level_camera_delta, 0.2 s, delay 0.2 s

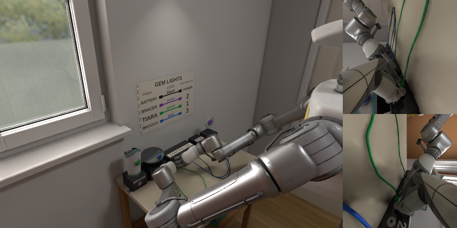R 25 744 984, -60 63 50, -64 0 -77, 0, tips 17 40 134, 18 62 136, 7 49 68, -11 47 60. L -58 745 906, -52 60 61, -76 0 -65, 0, tips 17 -40 133, 17 -62 136, 7 -49 68, -11 -47 60. Base. Camera 777, 0 41 91, 100 1 0

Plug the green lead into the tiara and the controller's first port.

R499500501500500500500t500499500i499500500m500500500r500500500 L499500500500500500501t500501500i500499500m500500500r500500500 B500500500
